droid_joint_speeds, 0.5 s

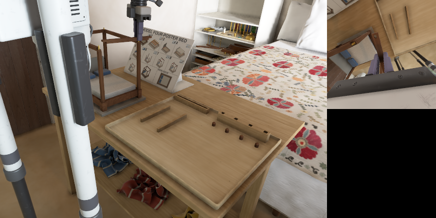R joints -68 111 75 109 65 98 -20, 666 67 332, -3 0 -100, -42 -91 1, 13. Torso joints 664. Base. Camera -175 -510 571, 77 40 -49, 49 -87 5

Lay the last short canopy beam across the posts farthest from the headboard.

[-0.09, -0.02, 0.09, -0.17, 0.07, 0.01, -0.01, 0.94, 0.000, 0.000, 0.000, 0.000]
